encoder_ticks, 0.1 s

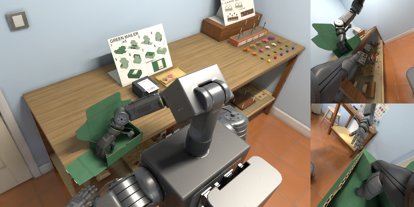R joints 75 17 -102 82 101 -41 -40, 464 75 815, 1 1 -100, -9 100 1, 27, tips 12 21 104, 19 62 106, 4 60 106, -10 60 102, -23 62 92. L joints 17 83 -69 110 162 -24 -111, 308 267 758, 1 -34 -94, -52 80 -30, 25, tips 47 -87 62, 22 -121 81, 4 -129 85, -15 -121 82, -33 -102 74. Torso joints 707. Base. Camera -186 364 1770, 56 -48 -67, -62 -79 5
2902,2237,892,2986,3198,1585,1594,27,12,21,104,19,62,106,4,60,106,-10,60,102,-23,62,92,2237,2993,1260,3294,3892,1771,790,25,47,-87,62,22,-121,81,4,-129,85,-15,-121,82,-33,-102,74,707,0,0,2048

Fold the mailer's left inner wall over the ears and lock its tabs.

2890,2236,890,2977,3200,1589,1581,39,11,11,105,19,65,106,4,62,106,-10,60,102,-23,62,92,2090,2951,1409,3250,3898,1747,760,25,47,-88,62,22,-121,81,4,-129,85,-15,-121,82,-34,-104,71,707,0,0,2048
